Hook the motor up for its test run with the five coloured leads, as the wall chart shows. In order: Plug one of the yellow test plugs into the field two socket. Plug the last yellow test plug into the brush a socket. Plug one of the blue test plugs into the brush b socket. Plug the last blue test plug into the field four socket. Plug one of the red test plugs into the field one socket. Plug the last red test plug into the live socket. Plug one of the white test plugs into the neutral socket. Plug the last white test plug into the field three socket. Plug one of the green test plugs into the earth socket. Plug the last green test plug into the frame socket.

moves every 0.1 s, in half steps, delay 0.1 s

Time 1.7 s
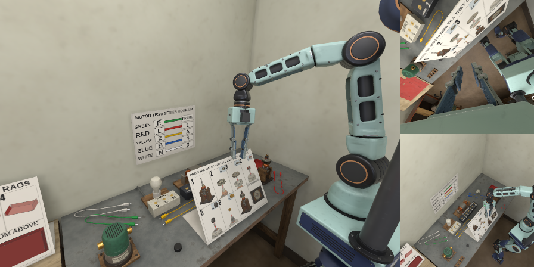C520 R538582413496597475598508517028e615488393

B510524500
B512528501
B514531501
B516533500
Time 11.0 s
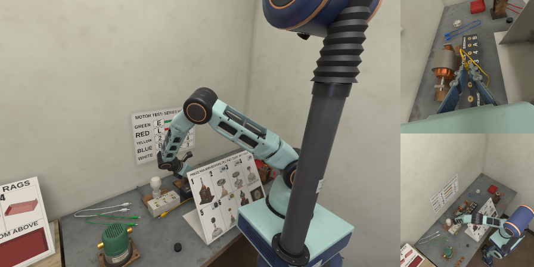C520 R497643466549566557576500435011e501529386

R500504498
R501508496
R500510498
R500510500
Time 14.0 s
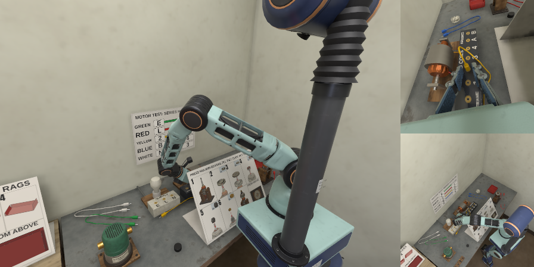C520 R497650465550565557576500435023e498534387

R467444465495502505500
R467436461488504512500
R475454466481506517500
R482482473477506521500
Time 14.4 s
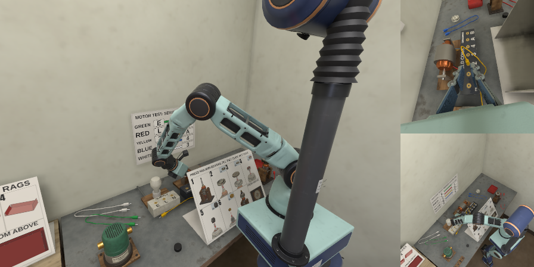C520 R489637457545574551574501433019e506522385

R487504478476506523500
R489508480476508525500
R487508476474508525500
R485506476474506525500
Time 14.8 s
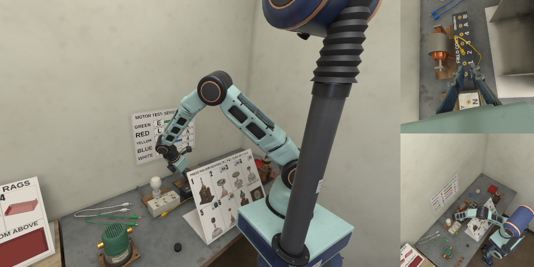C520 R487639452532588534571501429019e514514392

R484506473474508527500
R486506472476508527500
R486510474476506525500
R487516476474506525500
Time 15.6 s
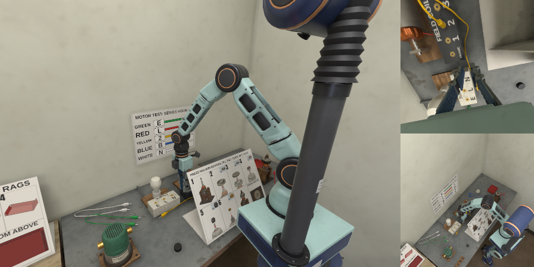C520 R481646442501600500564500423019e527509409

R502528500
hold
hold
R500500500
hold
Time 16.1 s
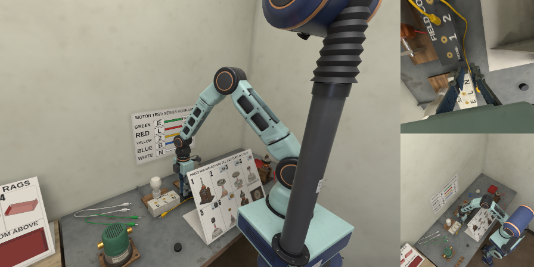C520 R481650442500600500563500423019e527511411

R500506500
R502522500
R502540500
R500550502
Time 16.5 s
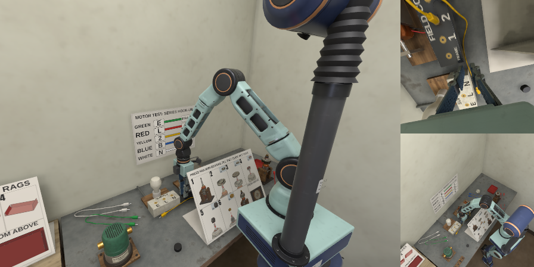C520 R481655441500600500563500423019e524514412

R498548502
R498540500
R500530498
R500516498
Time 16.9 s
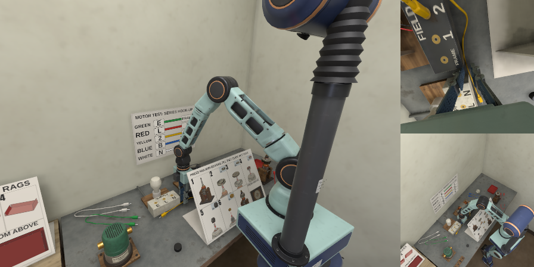C520 R481663442500600500563500423019e521519414

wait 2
R500500500
hold
R500502500
R500504500498500500481
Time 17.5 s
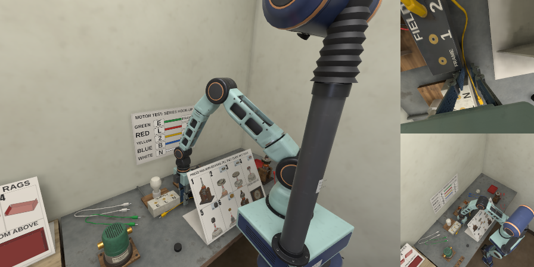C520 R481664442500600500563500423019e520520415

hold
hold
hold
hold
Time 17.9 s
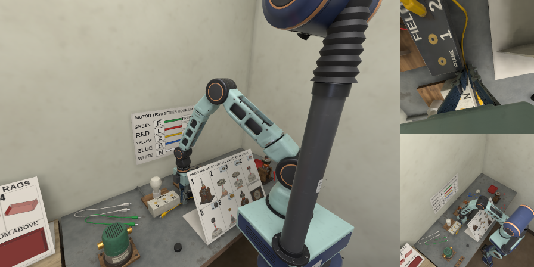C520 R481665441500600499563499423003e520521415

hold
hold
hold
R505478493
R508454485e523462481
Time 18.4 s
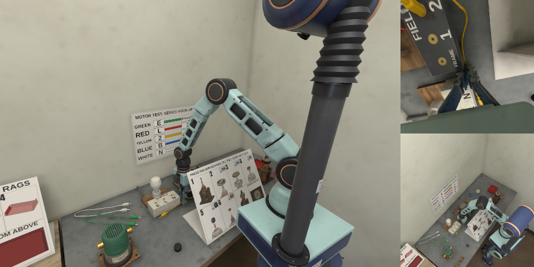C520 R481664441500600499563499423002e521519415

R507434479e532452472
R501424476e535448465
R496422471500502498500e532450460
R491424466
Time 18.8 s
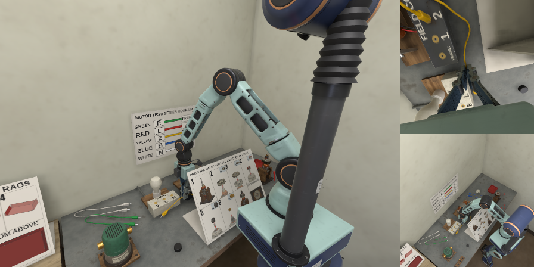C520 R482649437499600500563500422002e528508407

R483426465
R475430462
R466440459
R458454454
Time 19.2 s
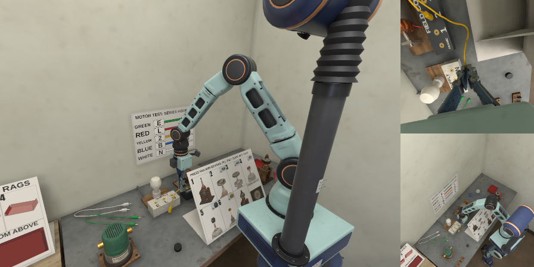C520 R478633428500600500563500422002e533501398

R449474448
R451500450
R475536474
R504564501
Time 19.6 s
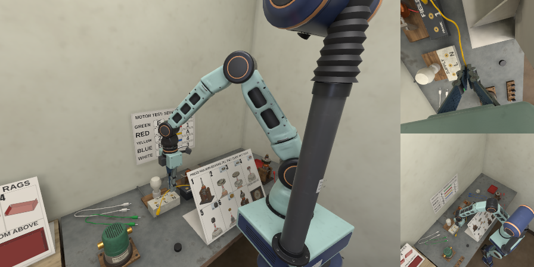C520 R469629419500600500563500422002e530501394

R527574520
R536570530
R541566534
R543562537
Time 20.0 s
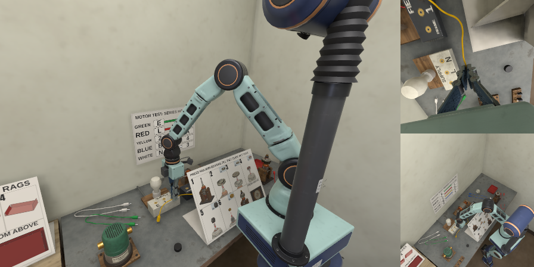C520 R474646423500600499563499422002e524508401

R541560534
R538554532
R534546527
R525534520
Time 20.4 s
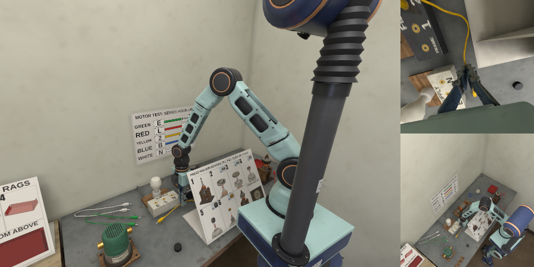C520 R483659430500600499563499422002e522514409

R515520510
hold
hold
hold
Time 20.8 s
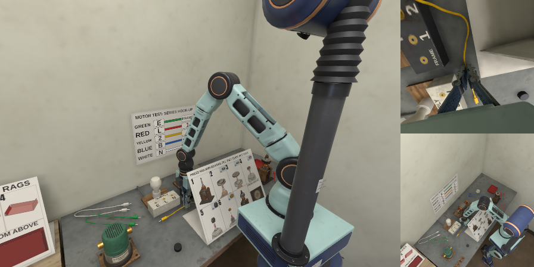C520 R485662432500600500563500422002e521515410

hold
hold
hold
R500500500500500500526
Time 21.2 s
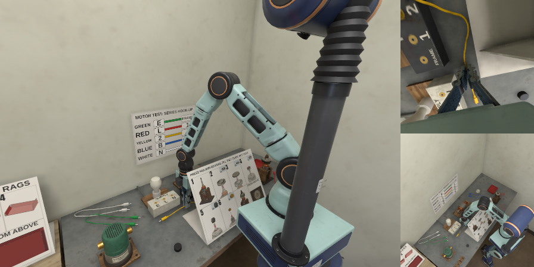C520 R485662432500600500563500422002e521515410

hold
hold
hold
hold
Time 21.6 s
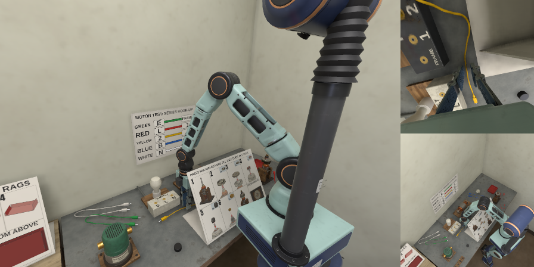C520 R485662432500600500563500422029e521515410

R500482500
R502454498e531470494
R495432505496500501500e545464498
R484420516488502500500
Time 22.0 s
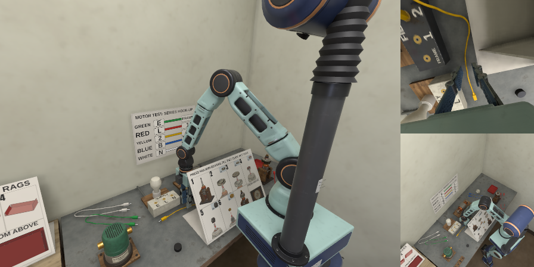C520 R485657432500600500563500422028e525512409

R467424532480502501500
R457438546471502504500
R454456552465500505500
R456472552464498509500
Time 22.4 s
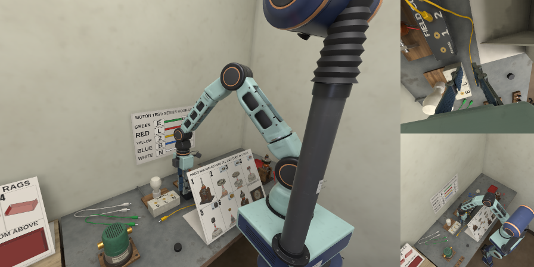C520 R478640439498599483562488422029e533512419

R463490543467494515500
R473502530473490522500
R485510506480492527500
R497514479485496530500
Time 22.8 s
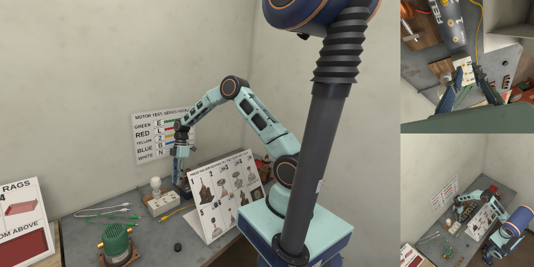C520 R472638447490592463567479429029e535521431

R506510448493502533500
R512504419497510534500
R513506409502516529500
R508514416503516521500e559482509
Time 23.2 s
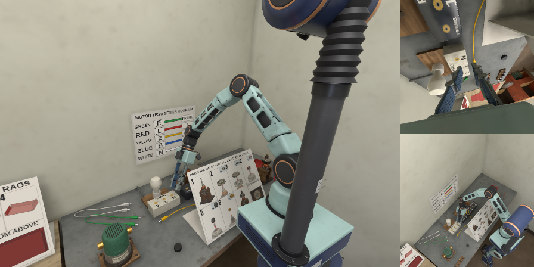C520 R472640437468585457570490429028e548518435

R501524439502512514500e537508522
R497534465501508508500e514524526
R496530483
hold
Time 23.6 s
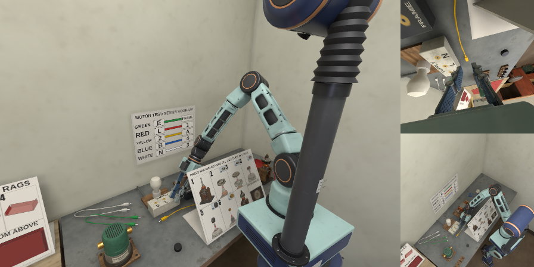C520 R473646422454581463563500422029e556519439

hold
R498502500500500500495
R485514492500498500500
R470526484500494498500
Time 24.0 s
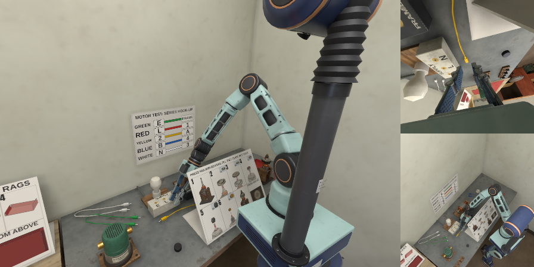C520 R472647422454581463563500422028e556519440

R463538478503496496500
R463544478502498498500
R472546484
R483544491
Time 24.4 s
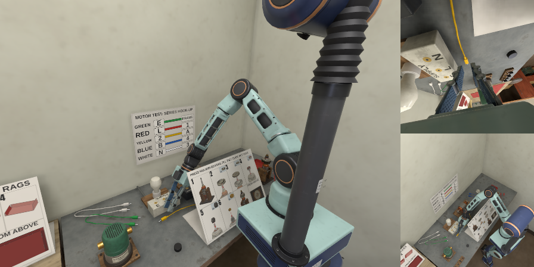C520 R464656417457582462566500424023e544528442

R489538492
R493530493
R497516495
hold
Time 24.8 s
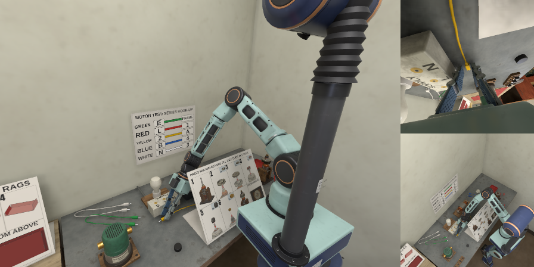C520 R462664416457582462565499424023e542534444

hold
R500500500500500500476
hold
hold
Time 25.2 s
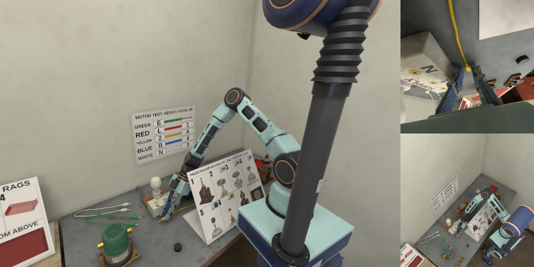C520 R462664416457582462565500424016e542534444

hold
hold
hold
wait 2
R500470498
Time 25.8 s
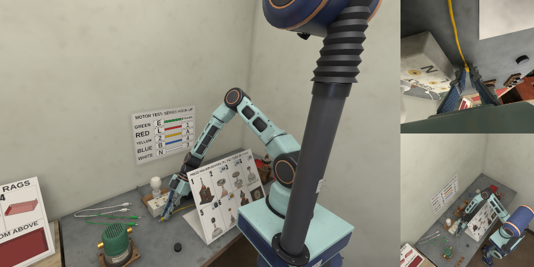C520 R462664416457582462565500424011e542534444

R504440501500500498500
R516424516503498492500
R527422534504496484500
R540426556510496475500
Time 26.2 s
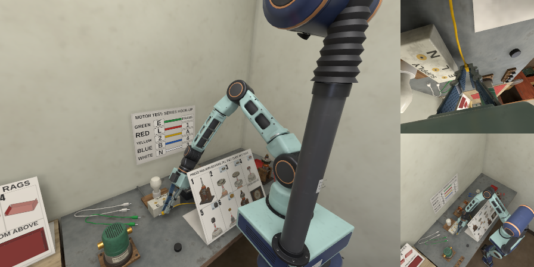C520 R464653417458583463566499424011e543523438

R550432570515496470500
R555440569517498468500
R559448565519498466500e493462440
R558456557523500467500
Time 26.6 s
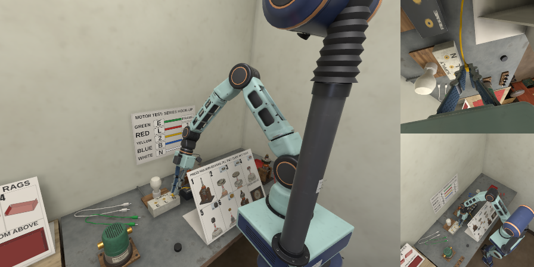C520 R474638431476593471566493425011e541508421

R557462553525502469500
R555470552527504470500
R553478554527504470500
R549480554525502469500
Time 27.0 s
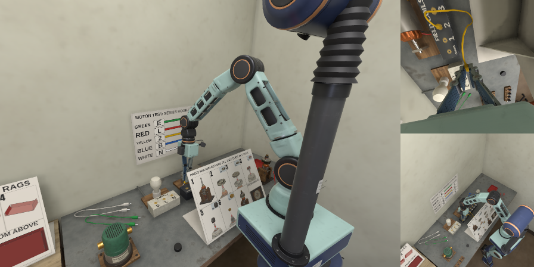C520 R488629444501600491563492423011e539502408

R547482553525502467500
R549488556525502467500
R548494560525500469500
R548504558525500469500
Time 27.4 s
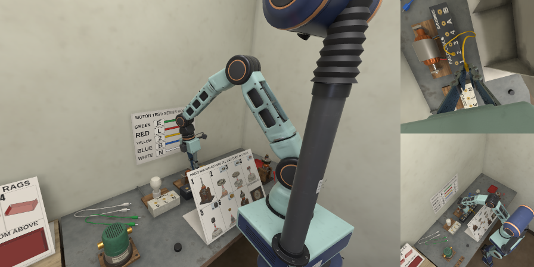C520 R498625456523597508560492420011e533503404

R547512553527502470500
R545514555527502470500
R544514559527500470500
R544514559527500470500
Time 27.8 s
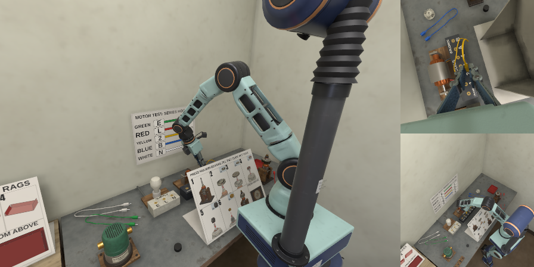C520 R508627468544586525558494418011e523510403

R544516557529500470500
R540518556526500472500
R537524554524500473500e448564509
R528542544519500479500e450572513
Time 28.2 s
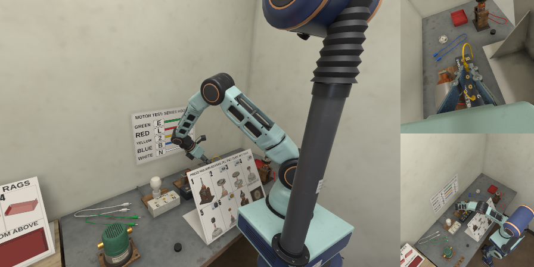C520 R517631480561569539556498417011e511523404

R517558535514500484500e454576513
R508556517509498491500e468558510
R504544503
R502524498
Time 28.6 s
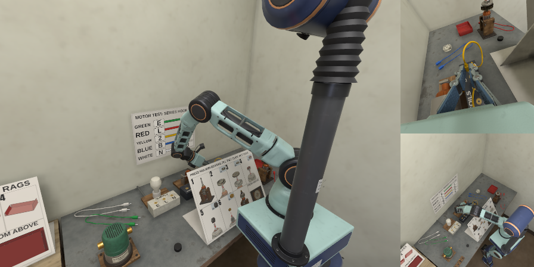C520 R521642487568558545556500417011e504535406

hold
hold
hold
hold
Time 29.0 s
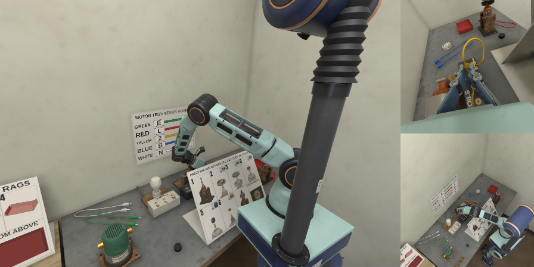C520 R521644486567558546556500417011e504536406

R500504498
R502508498
R502510498
R502508500
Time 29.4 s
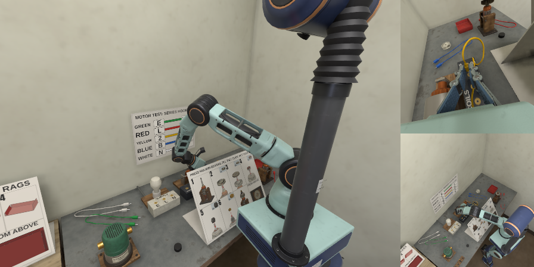C520 R521645486567558545556500417011e503537406

R500510500
R500510500
R498510500
R498508500
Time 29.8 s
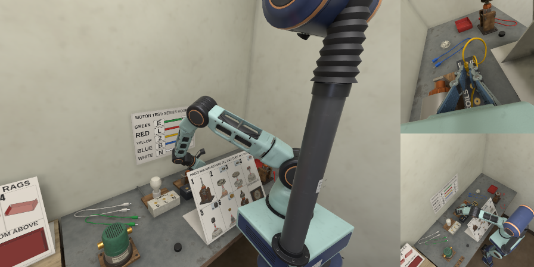C520 R521647486567558545556500417011e503538407

R500510500
R500512500
R500516500
R498520502
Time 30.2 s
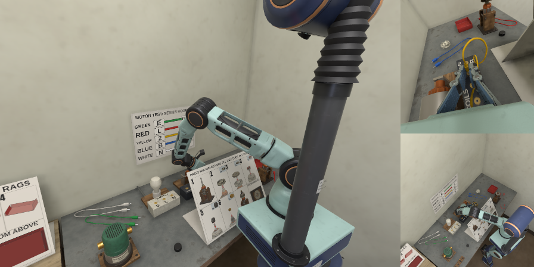C520 R521648486568557546556500417011e502540407

R500502502498500502500
hold
hold
R502500500
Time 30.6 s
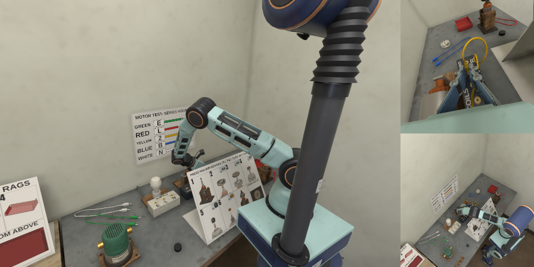C520 R521648486568558545556500417011e502539407

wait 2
R502502500
R502504500
R502506500
hold
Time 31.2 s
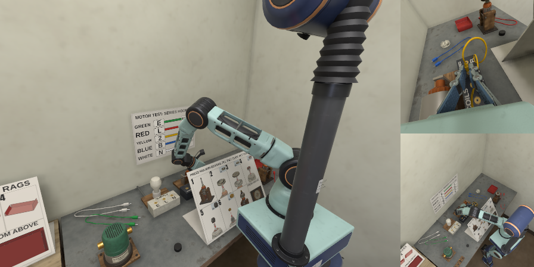C520 R521648486568558546556500417011e502539407

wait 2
R500508500
R502508502
R504506503
R502502500
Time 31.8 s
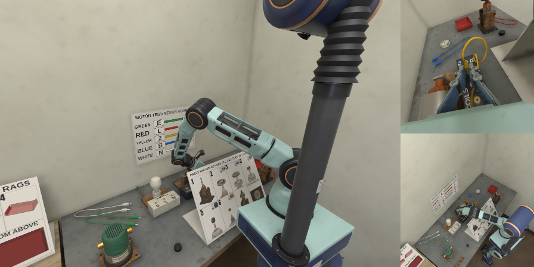C520 R520648486568558545556500417011e502540407

R502504498
R500506498500500500500
R502508500
R500508500
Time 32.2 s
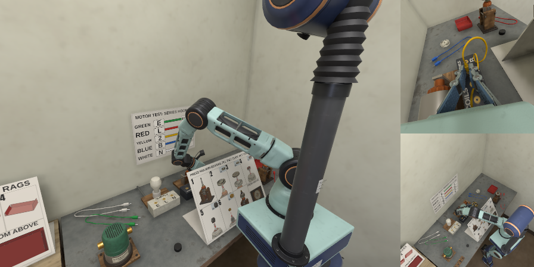C520 R520649486567558546556500417011e502540407

R500508500
R500508500
R500510500
R500510500500500500500
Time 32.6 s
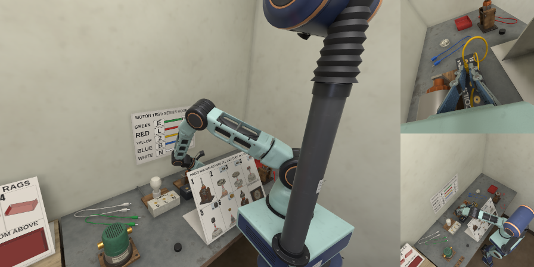C520 R520650486568558546556500417011e501541407

R500510500
R500510500500500500500
R500510500
R500512500498500500500
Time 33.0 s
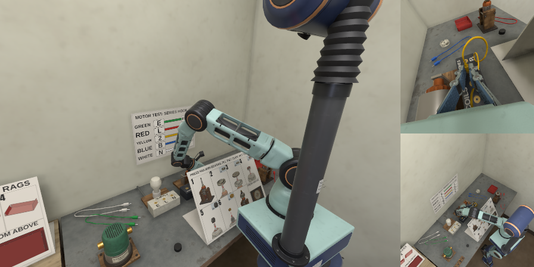C520 R520650486568557546556500417011e501542407

R500512500498500498500
R500514498
R500512498500500500500
R500510498500500500500
